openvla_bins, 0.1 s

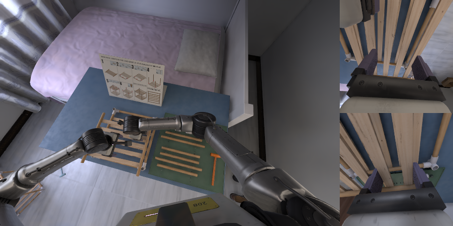R -171 119 676, 1 36 93, 20 -92 35, 70. L -284 168 592, 0 36 93, -20 91 -35, 84. Base. Camera 783, 0 -36 -93

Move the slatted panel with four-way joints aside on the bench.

128 128 128 128 128 128 164 128 128 128 128 128 128 229 146 120 133
